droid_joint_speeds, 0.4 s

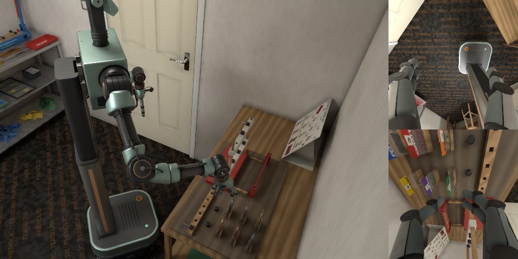R joints -4 53 88 57 -68 -134, 466 -517 197, 29 5 -96, -64 75 -15, 34, tips 0 -26 146, 12 25 147, -12 25 147. L joints -32 4 135 1 -103 89, 243 255 185, 0 4 -100, -5 -100 -4, 126, tips 0 75 145, 12 -74 147, -12 -74 147. Torso joints 916. Base. Camera -23 -1237 1329, 29 69 -66, 94 -35 5

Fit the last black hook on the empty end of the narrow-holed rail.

[-0.73, 0.39, 0.07, 0.50, 0.48, -0.08, 0.73, 0.000, 0.000, 0.000, 0.000, 0.000, 0.000, 0.000, 0.000, 0.000, 0.00, 0.00, 0.00, 0.00, 0.00, 0.00, 0.00, 0.000, 0.000, 0.000, 0.000, 0.000, 0.000, 0.000, 0.000, 0.000, 0.000, 0.000, 0.000, 0.000]
